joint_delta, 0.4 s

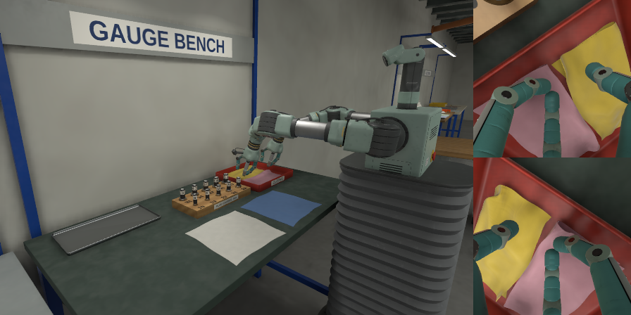R joints 91 16 -103 67 -123 78 33, 688 -104 923, 35 0 -94, -94 0 -35, 31, tips 0 -50 147, 8 5 147, -9 5 147. L joints 95 16 -112 68 -115 71 36, 686 110 922, 35 -1 -94, 94 1 35, 31, tips 0 50 147, 9 -5 147, -9 -5 147. Torso joints 374. Base. Camera -192 1156 1372, 64 -72 -26, -75 -67 0

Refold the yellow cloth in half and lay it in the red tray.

R510508502513493498508499t500500500i500500500m501500500 L512505499514490500511499t500500500i500500500m501500500
